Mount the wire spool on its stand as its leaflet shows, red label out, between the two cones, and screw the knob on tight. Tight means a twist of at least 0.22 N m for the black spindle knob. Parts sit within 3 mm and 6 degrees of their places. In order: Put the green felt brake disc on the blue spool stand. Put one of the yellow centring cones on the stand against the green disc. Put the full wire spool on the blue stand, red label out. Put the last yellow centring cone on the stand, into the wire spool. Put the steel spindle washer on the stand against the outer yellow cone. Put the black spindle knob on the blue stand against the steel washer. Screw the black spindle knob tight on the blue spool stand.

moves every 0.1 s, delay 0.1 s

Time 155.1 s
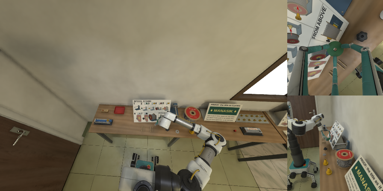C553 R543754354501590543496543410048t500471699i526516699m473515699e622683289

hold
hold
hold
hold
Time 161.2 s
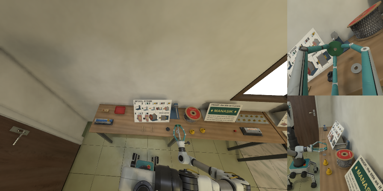C552 R593757341504500600534594499048t500471699i526516699m473515699e639695229

R499498501
R500496505
R502492513
R503489522500501500500
R504487528
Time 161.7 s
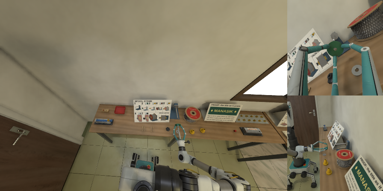C552 R594756344504500600534594498048t500471699i526516699m473515699e639694230

R504487530
R504489527
R502492523499500500500
R501495519
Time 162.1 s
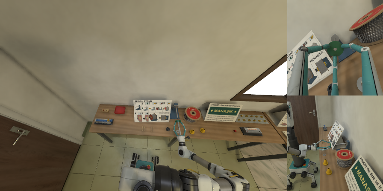C553 R595753353505500600534594498048t500471699i526516699m473515699e639695232

R500497517
R500497516
R500498517
R500498520
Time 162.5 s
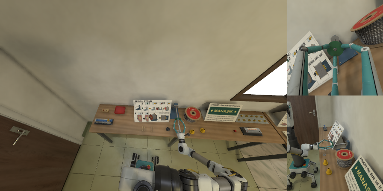C553 R596752359505501600534594498048t500471699i526516699m473515699e638697234

R500499526
R501499532
R501499537
R502498540e492512521
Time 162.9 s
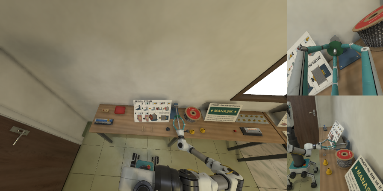C553 R596752369505501600534594498048t500471699i526516699m473515699e636700238

R501498541e492511523
R501498541e491511524
R501498540e491511523
R501498536e491510522
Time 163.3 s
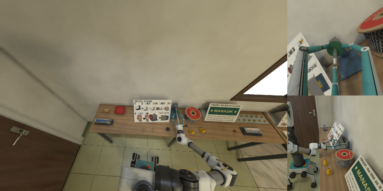C553 R597752382505500600534594498048t500471699i526516699m473515699e633705246

R501498531
R501498523
R500498515
R499499508
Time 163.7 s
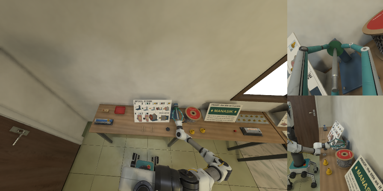C553 R597752391505501600534594498048t500471699i526516699m473515699e631707250

hold
hold
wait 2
Rt500507498i490494497m510495497
R499498499t500498499i499499499m502500499
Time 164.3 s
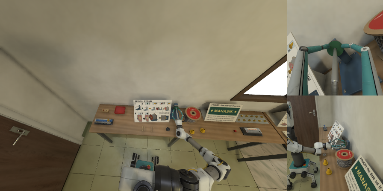C553 R598752392505501600534594497048t500471699i527516699m473515699e631707251

Rt500488501i508504501m492505501
Rt500485501i512506501m488507501
Rt500488501i511506501
Rm495503500
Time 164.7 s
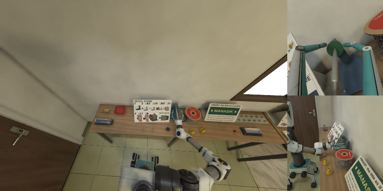C553 R598752392505501600534594497073t500457699i537521700m463521700e631707251

Rt500499500
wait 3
R499499496
R498498490
R497498480
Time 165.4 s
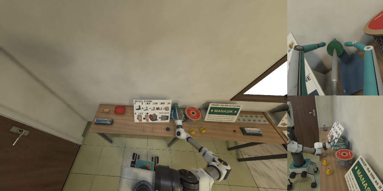C553 R597752391505501600534594497076t500456699i538522700m462522700e631707250

R497498469
R496499457
R496499447
R495499439
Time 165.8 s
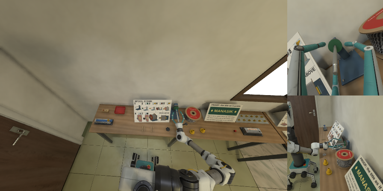C553 R597752379505501600534594497076t500456699i538522700m462522700e634704243

R495498436
R495498438
R495498443
R496498453
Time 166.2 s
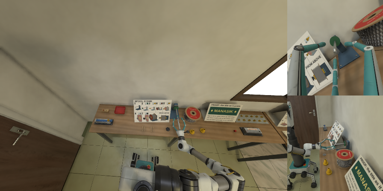C553 R596752359505502600534594497076t500456699i538522700m462522700e638697234

R496498465
R498498477
hold
hold
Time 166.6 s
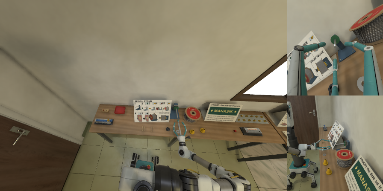C552 R595752350505501600534594497076t500456699i538522700m462522700e639693230

hold
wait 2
R500499499499501501500t500506500i495497500m505497500
R502499498497502501500t500511500i491495500m509495500
R505498498494504503500t500504499i494497499m506497499
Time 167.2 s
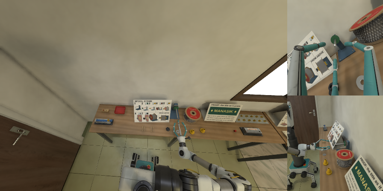C553 R595752350506502600533594497069t500459699i536520700m464521700e640693230

R507498497491506504500t500501500i499500500m501499500
R512497497488509506500t500501500i499500500m501499500
R515496497485511507500t500507500i493496499m507496499
R519494497482512508500t500501500i498499500m502499500
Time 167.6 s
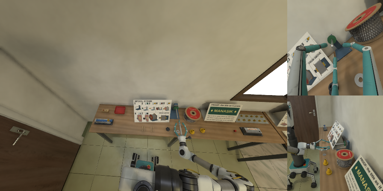C553 R599753349512512598528595485059t500464699i531518699m469518699e641689229

R521494497481512508500t500502500i497498500m503499500
R523493498480512508500t500499501i502501501m498501501
R525492498480512508500
R527491498479512508500t500499500
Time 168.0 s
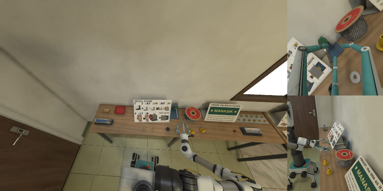C552 R607753348523534591516591462053t500466700i528516699m472516700e644680228

R530490498479512508500
R532490498479511509500
R535489498479511509500
R538489498478510509500
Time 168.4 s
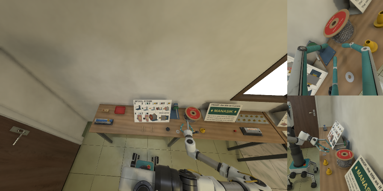C553 R618751347530556577502581441055t500466699i529517700m471517700e646669227

R540489498478510509500
R542490497478509510500
R544490496478509510500
R546492496478508511500
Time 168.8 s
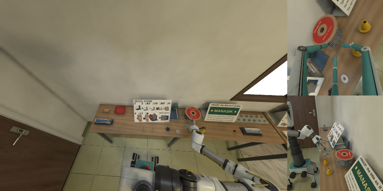C553 R632750346530576558487564424055t500466699i529517700m471517700e646662227

R546494495478507512500
R545496494479507513500
R544498494479506514500
R543500493479506514500
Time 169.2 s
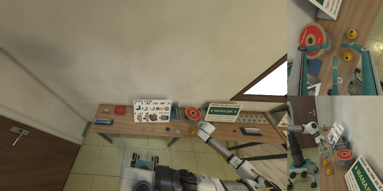C553 R648749343524590536474542413055t500466699i529517700m471517700e646663230

R542503493480505514500e498524530
R538508493481504514500
R534511493483504513500
R527514493485503511500
